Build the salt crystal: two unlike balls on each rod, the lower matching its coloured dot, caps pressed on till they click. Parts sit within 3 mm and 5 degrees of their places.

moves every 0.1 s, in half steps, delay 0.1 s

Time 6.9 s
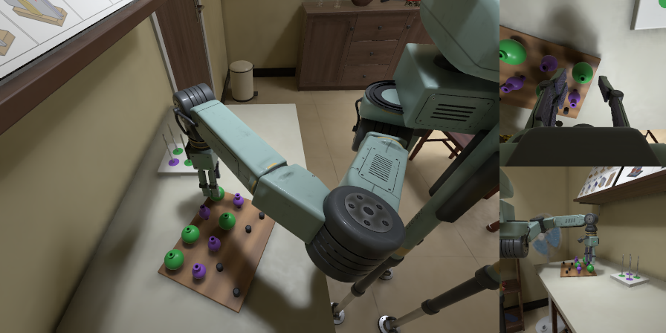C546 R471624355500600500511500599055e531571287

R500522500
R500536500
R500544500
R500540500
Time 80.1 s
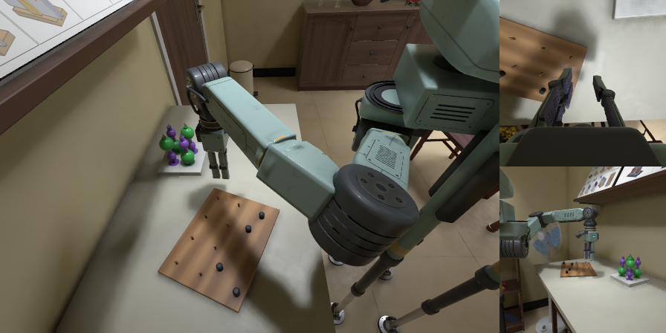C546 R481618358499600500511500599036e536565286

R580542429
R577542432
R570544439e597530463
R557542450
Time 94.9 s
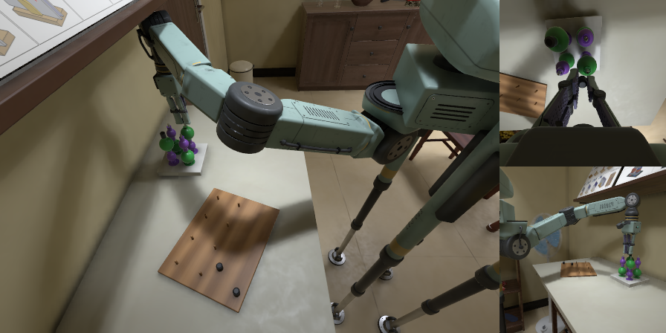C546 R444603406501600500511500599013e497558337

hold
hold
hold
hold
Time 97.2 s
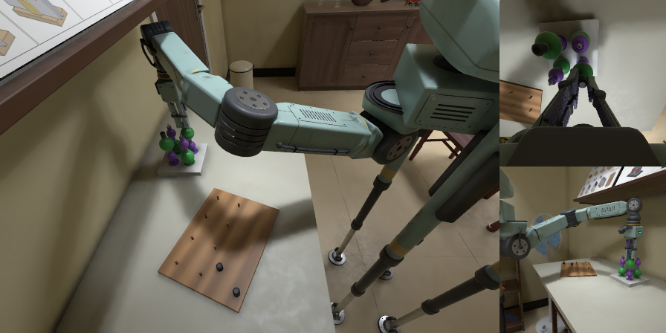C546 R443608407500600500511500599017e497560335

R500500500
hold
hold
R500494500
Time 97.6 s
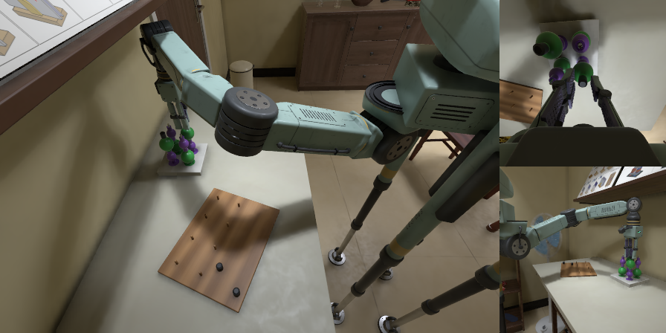C546 R443608407500600500511500599027e497560335

R500484500
R504468493
R507450477e517470489
R514454454
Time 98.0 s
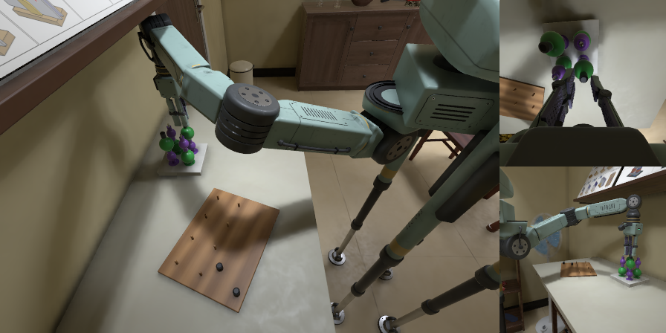C546 R444601405500600500511500599027e498557335

R522474433
R529496416
R532502404
R533508401
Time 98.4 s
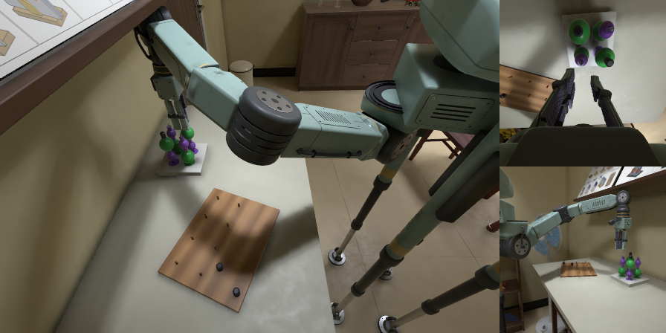C546 R449598388499600500511500599027e506555320

R533516399
R533526399
R533530401
R534532403
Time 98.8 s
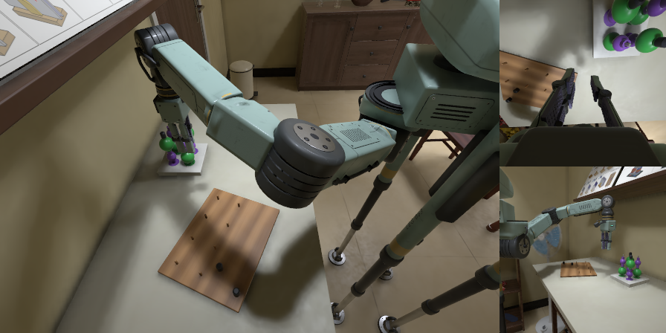C546 R456603367499600500511500599027e518559302

R532532404e562520437
R532532404e565518442
R532532402
R532532402
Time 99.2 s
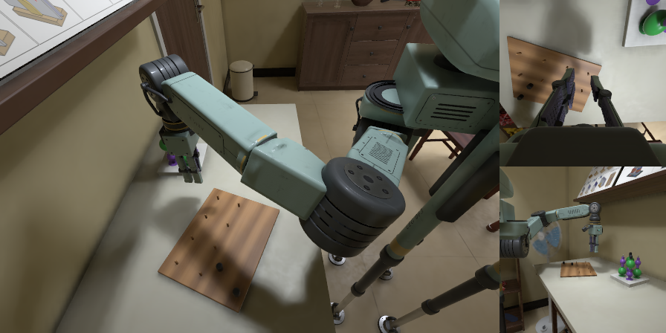C546 R463610346499600500511500599027e532563289

R533532401
R532530404
R532532402
R532538404
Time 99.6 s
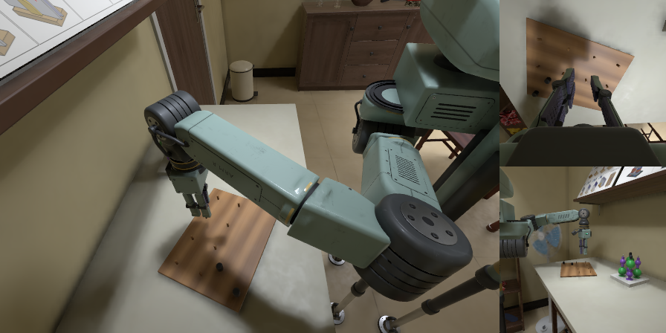C546 R470617325500600500511500599027e547570280

R531544408
R529552418
R524556433
R516548452
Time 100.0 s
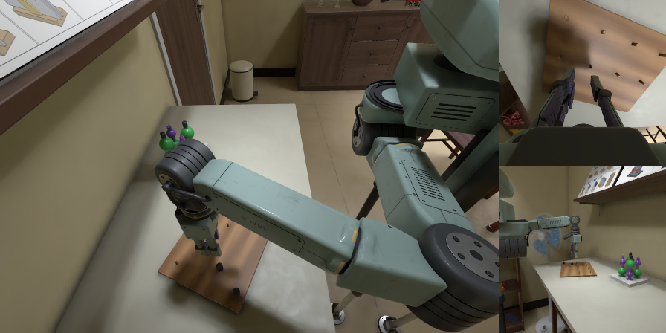C546 R476627308500600500511500599027e559577275

R510534469
R505518485
hold
hold
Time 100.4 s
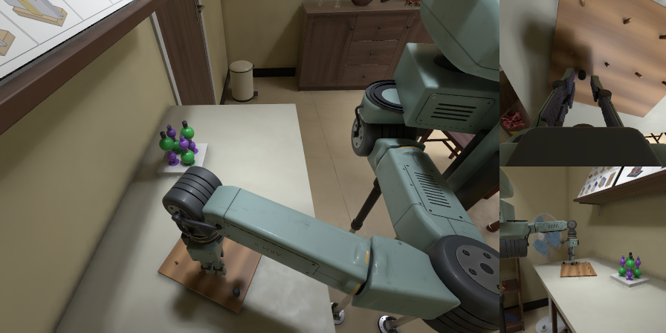C546 R477632303500600500511500599027e562580274

hold
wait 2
R498506498
R498514498
R498524500
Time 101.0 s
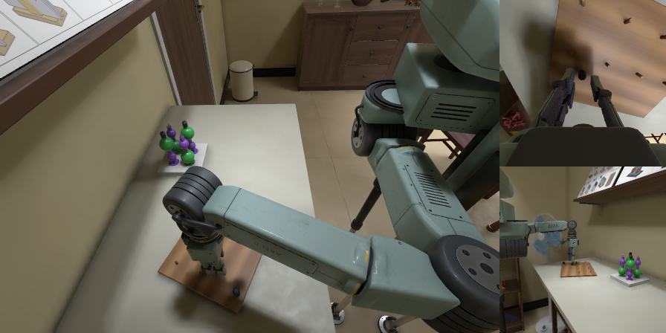C546 R477633303500600500511500599027e562581274

R498528500
R498526500
R500518500
R500508500
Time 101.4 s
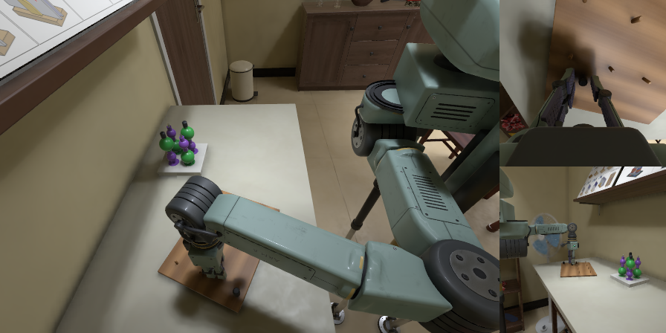C546 R477638303500600500511500599027e562583273

R500502500
hold
hold
R500500500500500500479
hold
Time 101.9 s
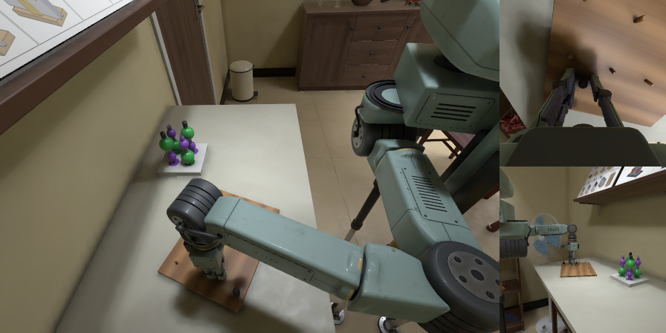C546 R477639303500600500511500599027e562583273

hold
hold
hold
hold
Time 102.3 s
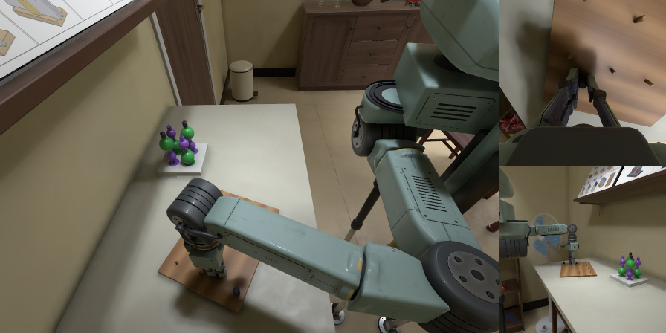C546 R477639303500600500511500599014e562583273

hold
hold
R500494500
R500482500
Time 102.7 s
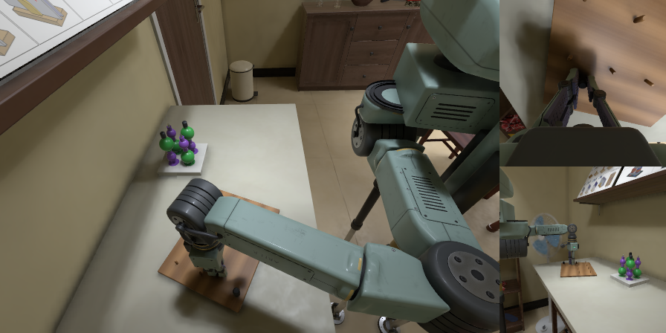C546 R477638303500600500511500599014e562583273

R499462506
R495442513
R485434532
R472442558
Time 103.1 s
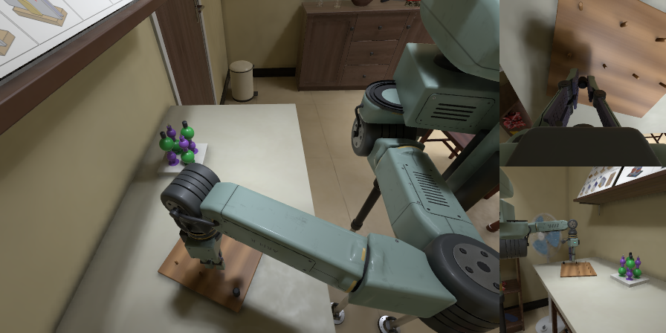C546 R475627306500600500511500599014e559577275

R462456578
R457464591
R456468593
R456468597e425468540
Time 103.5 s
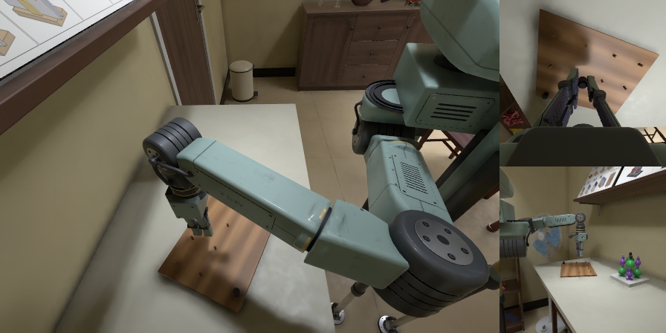C546 R467619325500600500511500599014e544571280

R456468597
R456470597
R454468597
R454470593
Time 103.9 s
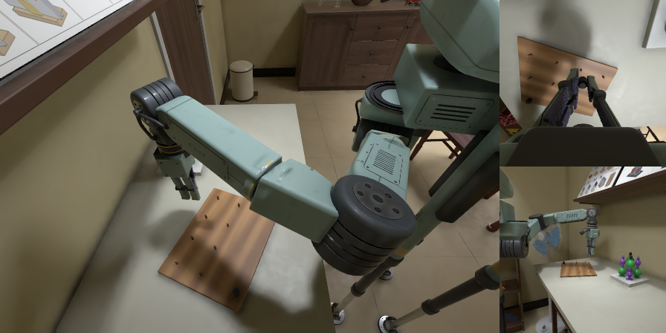C546 R457612345500600500511500599014e528565291

R456470597
R456470597
R456470595
R456468597
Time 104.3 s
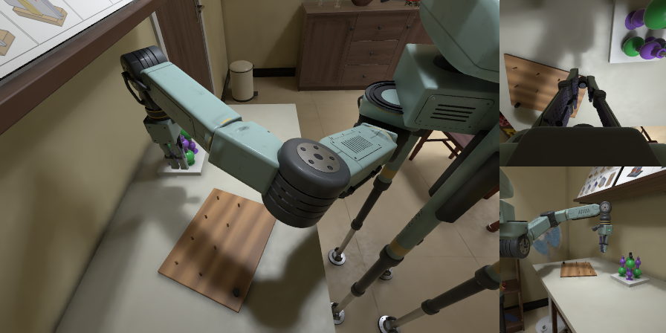C546 R448606366501600500511500599014e513561306

R456472595
R454478595
R453486599
R453492599
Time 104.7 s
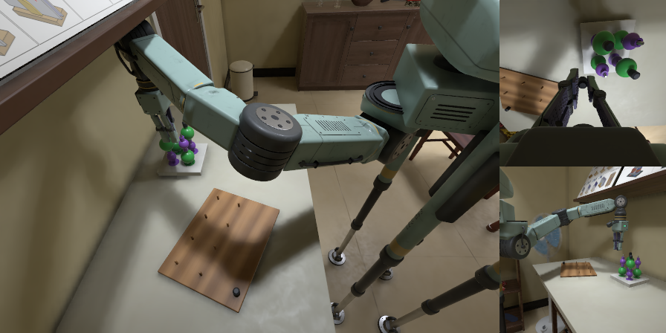C546 R439601387501600500511500599014e501559325

R456500597
R460510584
R469514563
R477514542
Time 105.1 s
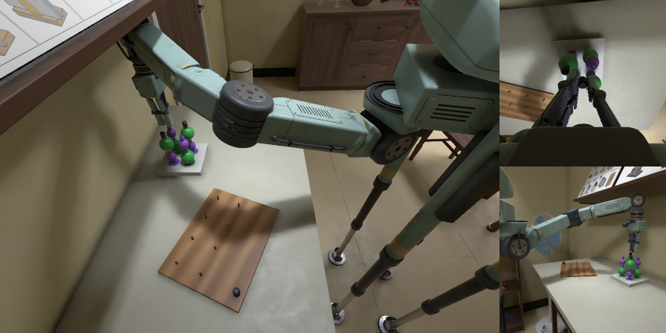C546 R431602405501600500511500599014e494561344

R488512520
hold
R500502500
hold
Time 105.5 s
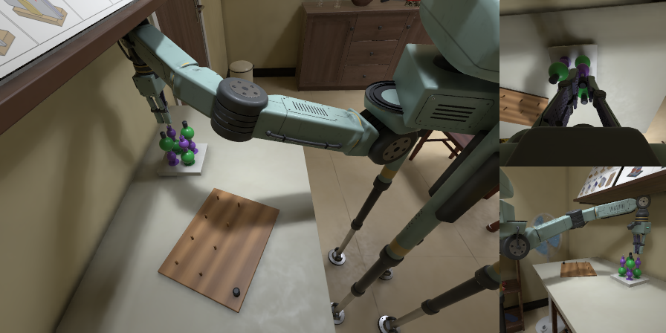C546 R429603408500600500511500599014e493562347

R500500500
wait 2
R500506500
R500512500
R498516500
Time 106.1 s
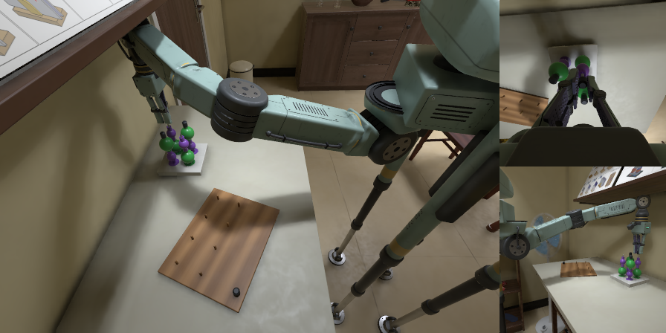C546 R429604408500600500511500599014e493562347

R498516500
R500516500
R500516500
R500516500
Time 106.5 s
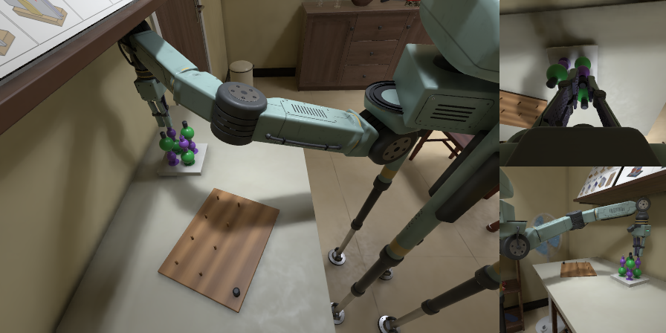C546 R429608408500600500511500599014e493564346

R500512500
R500514500
hold
hold
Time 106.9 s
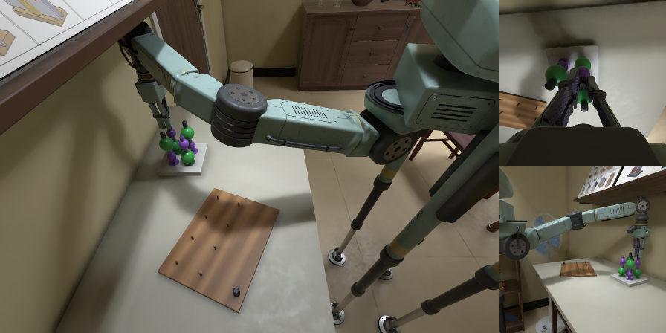C546 R429608408499600500511500599014e493564346

R500504500
R500498500
R500496500
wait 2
R500496500500500500513
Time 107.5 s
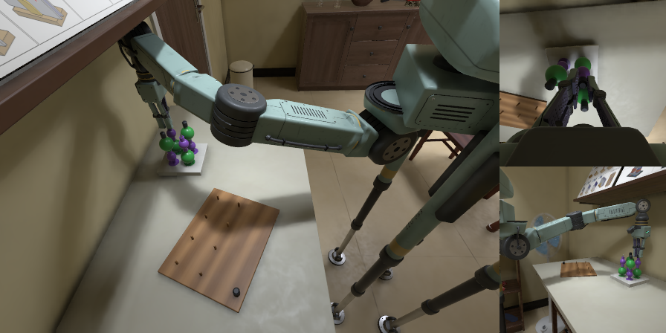C546 R429608408500600500511500599014e493564346

hold
hold
hold
hold
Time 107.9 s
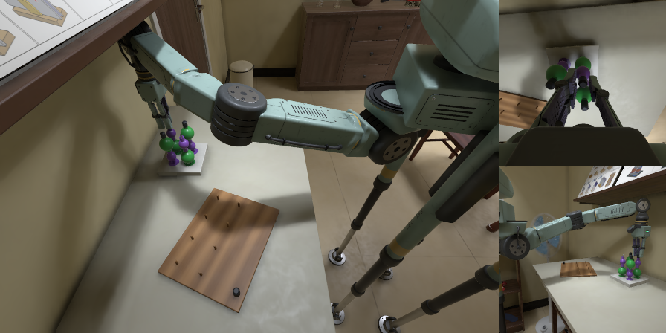C546 R429608407500600500511500599027e493564346

hold
R500494500
R500482498
R506466489
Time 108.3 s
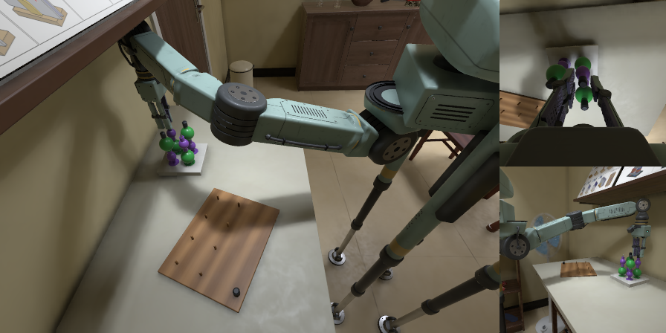C546 R429606407500600500511500599027e493563346

R514450472
R525456448
R535478428
R545496411e540484404
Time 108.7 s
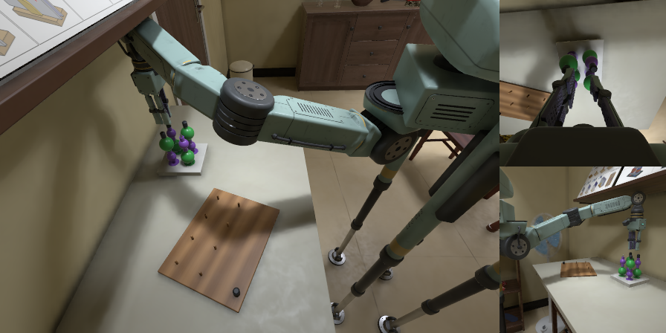C546 R434598398499600500511500599027e497559337

R551500400
R551504398
R551512398
R551520398
